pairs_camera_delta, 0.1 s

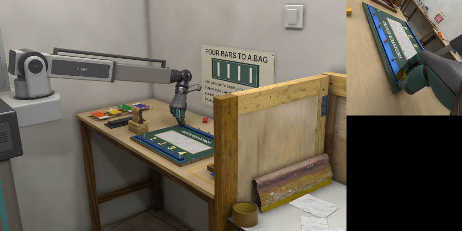R 43 28 1971, 5 96 29, -30 29 -91, 19, tips 13 30 121, 23 66 123, 6 62 121, -8 29 64, -17 30 56. Base. Camera 645, -4 -96 -29

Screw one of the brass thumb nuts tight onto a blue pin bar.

position x=+2 y=-1 z=-1 rotation rx=+0.4 ry=+0.0 rz=+0.2 grip=+1 thumb thumb_x=+0 thumb_y=+0 thumb_z=+0 index index_x=+0 index_y=+1 index_z=+0 middle middle_x=+0 middle_y=+0 middle_z=+0 ring ring_x=+0 ring_y=+0 ring_z=-1 little little_x=-1 little_y=+0 little_z=+0 | base forward=+0 left=+0 turn_left=+0.0
